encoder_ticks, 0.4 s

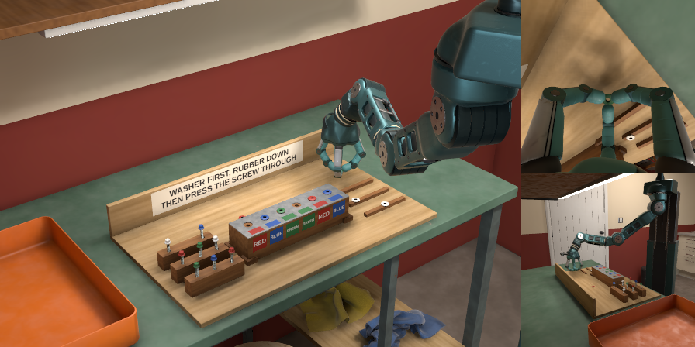R joints 53 46 54 26 -70 138, 472 -441 28, -1 0 -100, -98 22 1, 13, tips 0 -14 136, 13 7 136, -14 8 136. Torso joints 674. Base. Camera -156 1149 987, 41 -77 -49, -88 -47 -1
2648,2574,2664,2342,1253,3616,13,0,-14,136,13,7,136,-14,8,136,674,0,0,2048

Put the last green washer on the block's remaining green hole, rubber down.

2648,2575,2651,2344,1263,3610,0,0,-12,135,9,5,133,-11,6,135,714,0,0,2048
